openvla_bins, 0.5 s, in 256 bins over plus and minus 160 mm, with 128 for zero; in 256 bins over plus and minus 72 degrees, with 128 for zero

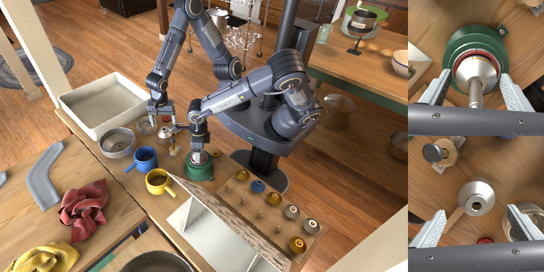R -186 -58 1133, 0 69 72, -100 0 0, 86. L -22 69 1010, 0 69 73, 9 -72 69, 68. Base. Camera 1670, 0 -69 -72

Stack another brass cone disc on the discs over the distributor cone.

128 128 128 128 128 128 199 188 132 115 128 128 128 168 128 128 128
